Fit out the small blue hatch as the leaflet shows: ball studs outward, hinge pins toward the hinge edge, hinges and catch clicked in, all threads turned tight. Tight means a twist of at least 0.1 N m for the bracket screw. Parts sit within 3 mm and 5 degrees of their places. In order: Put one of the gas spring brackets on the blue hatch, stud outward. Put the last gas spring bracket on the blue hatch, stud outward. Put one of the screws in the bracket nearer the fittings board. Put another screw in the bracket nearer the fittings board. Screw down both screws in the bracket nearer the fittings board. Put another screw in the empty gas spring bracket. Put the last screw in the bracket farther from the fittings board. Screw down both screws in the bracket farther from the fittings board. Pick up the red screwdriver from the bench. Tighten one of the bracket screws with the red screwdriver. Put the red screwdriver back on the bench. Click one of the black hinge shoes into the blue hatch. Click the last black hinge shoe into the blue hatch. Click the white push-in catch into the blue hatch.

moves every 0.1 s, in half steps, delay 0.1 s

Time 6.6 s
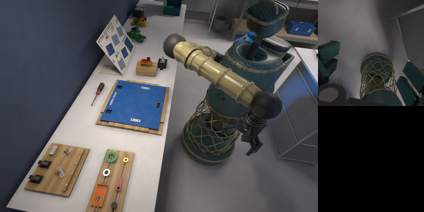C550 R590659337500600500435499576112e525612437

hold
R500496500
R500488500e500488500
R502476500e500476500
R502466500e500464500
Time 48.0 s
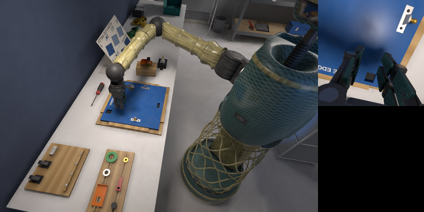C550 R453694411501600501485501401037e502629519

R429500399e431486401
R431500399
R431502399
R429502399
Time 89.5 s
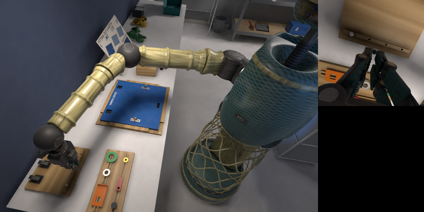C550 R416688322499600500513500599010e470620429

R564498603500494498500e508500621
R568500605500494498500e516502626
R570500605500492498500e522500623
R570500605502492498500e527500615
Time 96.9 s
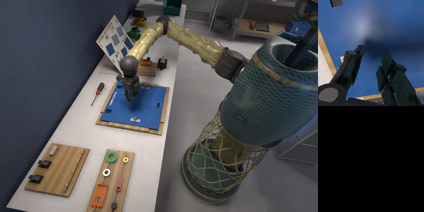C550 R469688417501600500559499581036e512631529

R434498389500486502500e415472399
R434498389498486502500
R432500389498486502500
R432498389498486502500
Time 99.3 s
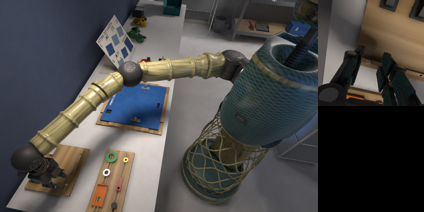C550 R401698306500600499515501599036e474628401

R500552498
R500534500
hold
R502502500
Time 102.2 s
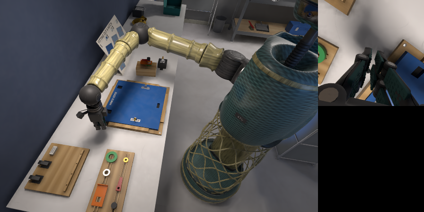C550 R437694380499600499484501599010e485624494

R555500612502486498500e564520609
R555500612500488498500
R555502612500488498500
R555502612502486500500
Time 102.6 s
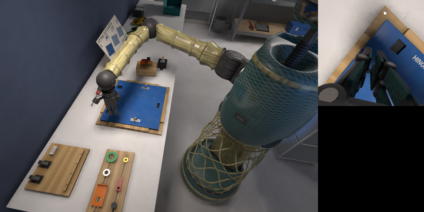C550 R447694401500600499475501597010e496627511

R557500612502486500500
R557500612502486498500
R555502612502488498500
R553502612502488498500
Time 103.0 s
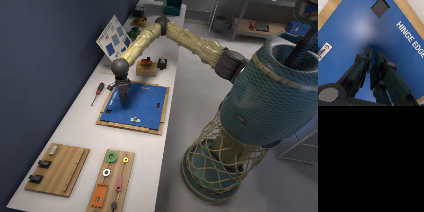C550 R459695426499600499465500594010e515633533

R555500612502486498500
R555500612502486498500e614528565
R551500599500488498500e609526555
R542502584500490498500e594526541
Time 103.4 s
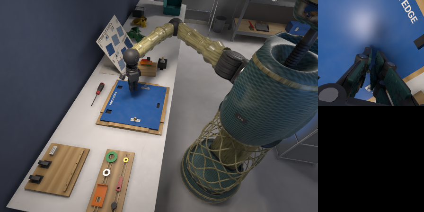C550 R472695453500600499455500589010e546642551

R527510555502494500500e564514526
R513518529
R505512511502498500500
hold
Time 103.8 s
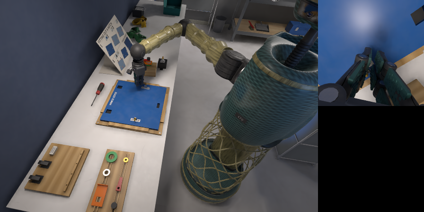C550 R477697463500600499452500588010e554644555

hold
hold
R502516502
R506532505
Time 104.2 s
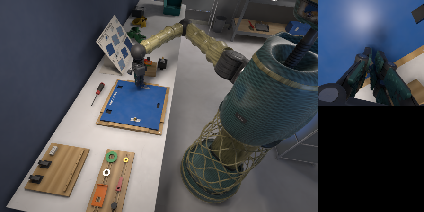C550 R478697463500600500451500587010e555645555

R506538505
R504532500
R502520498
R502510500
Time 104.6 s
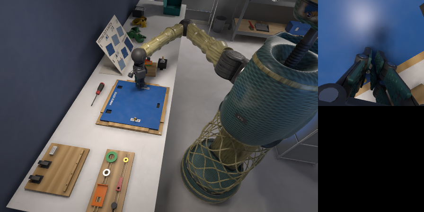C550 R478705464500600500451500587010e556644556

R502506500
R500506500500504498500
R500504504500528498500
R497504508500554500500
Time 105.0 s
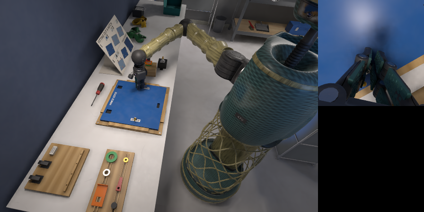C550 R478707464500600500452500588010e556644556

R499504514500576500500
R500504516500590500500
R504504517500596500500
R506502517500592500500
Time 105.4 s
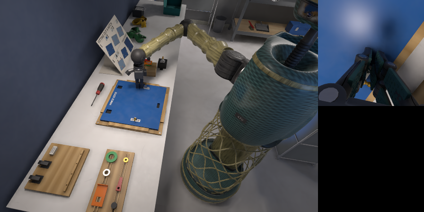C550 R478707467501600499512500599010e559646556

R505498511502558500500
R504492502
hold
hold
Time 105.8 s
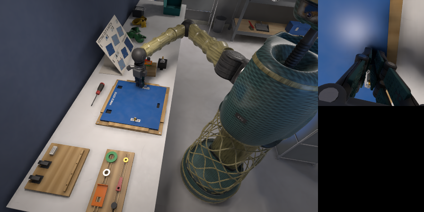C550 R478707469500600500545500589010e560646557

R500496498500500500510
R500498498500500500509
R500500498
hold
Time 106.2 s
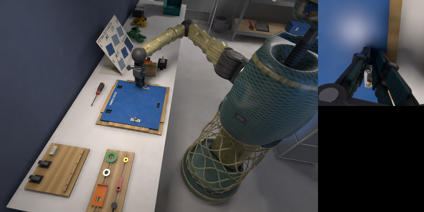C550 R478706469500600500545500589019e560646557

R502500500
hold
hold
hold
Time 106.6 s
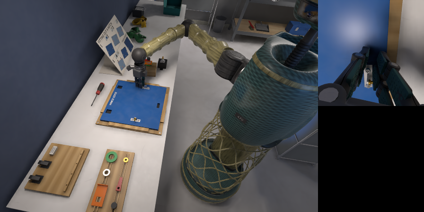C550 R478707469500600500545500589019e560646557

hold
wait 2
R500498498
hold
hold
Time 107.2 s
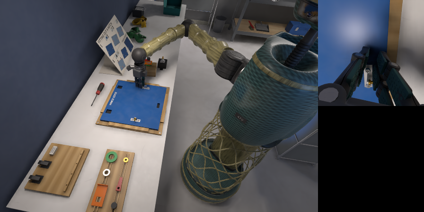C550 R478707469500600500545500589019e560646557

hold
R502482498
R502466498
R502462498500492500500
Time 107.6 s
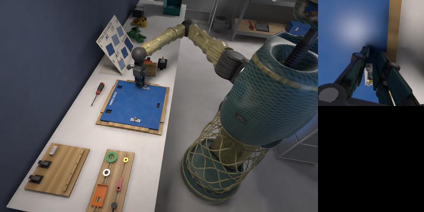C550 R478703469500600500545500589019e560646557

R504470498500480500500
R508484499500462500500
R512496499500444500540
R514500497500430500540e510506503
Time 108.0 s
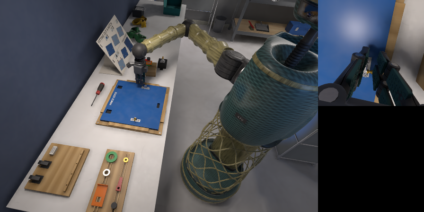C550 R480699469500600500525500597020e561646557

R514502497500422500538
R514502497500420500500
R516502498502418500500
R516500498502418500500
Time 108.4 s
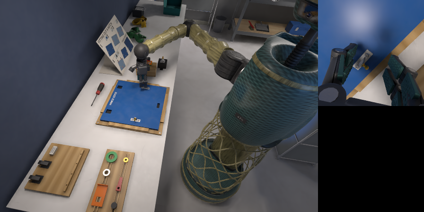C550 R482700468500600500467500595063e563647558

R516500498500418500500
R514500497500420500500
R514500497500420500500
R514502497500426500500
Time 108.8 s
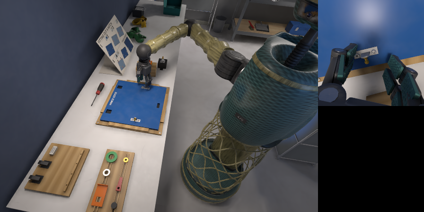C550 R486700468500600500418500558063e565646558

R512502497500436500500
R510500499500454500500
R506500499500472500500
R502500498500486500500
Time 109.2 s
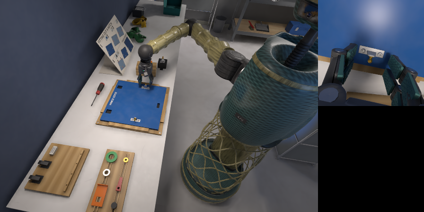C550 R488700468500600500402500519063e567645559

hold
hold
R502506500
R502514500
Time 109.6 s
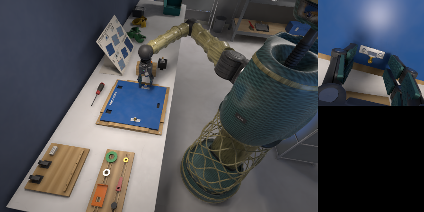C550 R488700468500600500401500515063e567645559

R500518500
R500518500
Re502506500
hold
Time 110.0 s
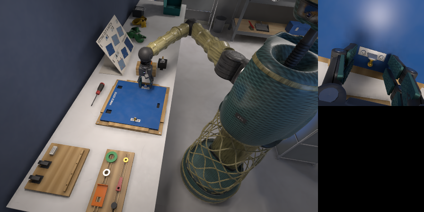C550 R488704468500600500401500516063e567645559

hold
R500504498
R500510498
R500514498
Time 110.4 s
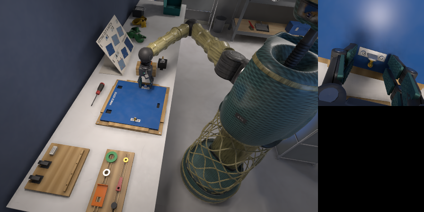C550 R488705468500600500401500516063e567645559

R502512498500500500490
R506508497
R512502497
R514500517
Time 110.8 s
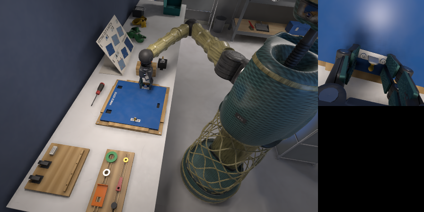C550 R489707468500600500401500516054e567645559

R513498535
R501498528
R486498503
R479498472
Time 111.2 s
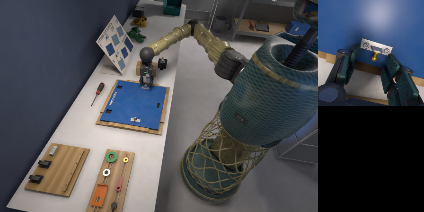C550 R489707473500600499401500516053e572646560

R486498454
R503498466
R519498492
R524500524
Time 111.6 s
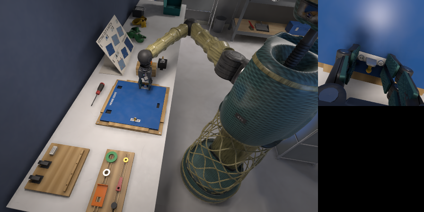C550 R488707466500600500401500515053e565645558

R516498542
R501498532
R485498507
R480498474
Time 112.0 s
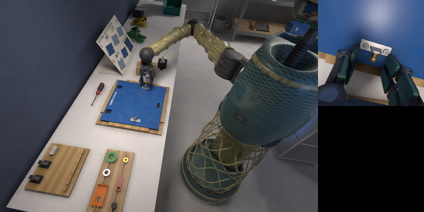C550 R489707473500600499401500516053e572645560

R488498455
R503498464
R519498490
R524500524500502500500e537512508
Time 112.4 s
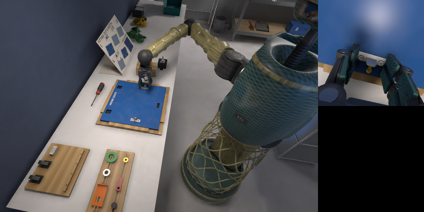C550 R488707466500600500401500515053e565644558

R516498544
R501498532
R485496507
R480498474
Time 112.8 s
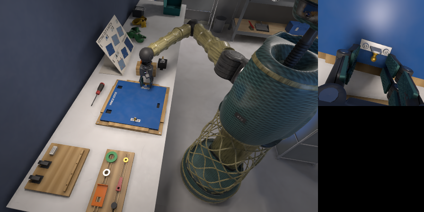C550 R489707473500600499401500516053e571646560

R488498455
R503498464
R519498490
R524500524
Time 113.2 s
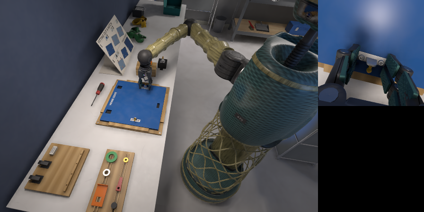C550 R489707466500600500401500516054e566645559

R516500544
R501498532
R485498507
R480498474
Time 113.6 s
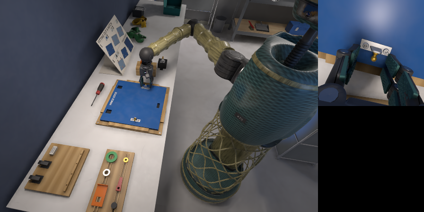C550 R488707472500600500401500516053e570646560

R488498455
R503498464
R519500490
R524500524
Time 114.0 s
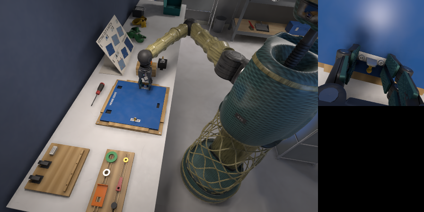C550 R488707466501600500401501516053e565645558

R516500544
R507500529
R498500502
R495500493
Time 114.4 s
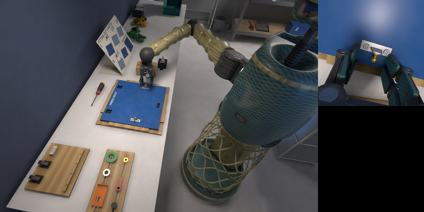C550 R489707472500600499401500516053e571645560

hold
R500498498
hold
hold
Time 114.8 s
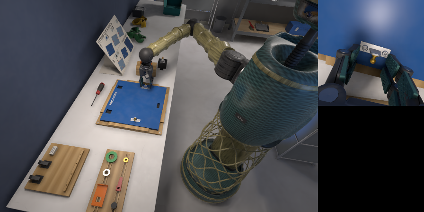C550 R489707471500600500401500516053e570645560

hold
hold
R500500498
hold
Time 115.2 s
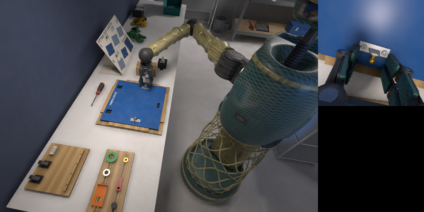C550 R489708472500600500401500516053e570645560

hold
R500498500
hold
R498500500
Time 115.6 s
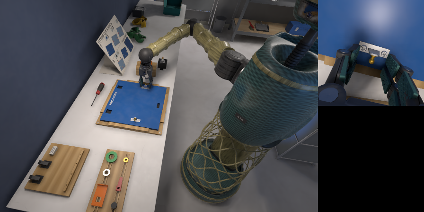C550 R488708471500600500401500516053e570645560

R492500501
R489500489
R487500469
R496500463
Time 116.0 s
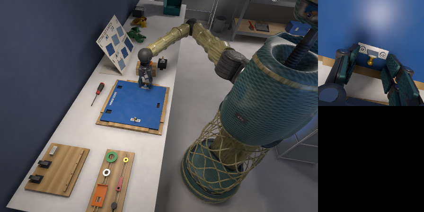C550 R487708470501600500401501516054e568645559

R512500479
R521500508
R523500536e553514513
R508500543
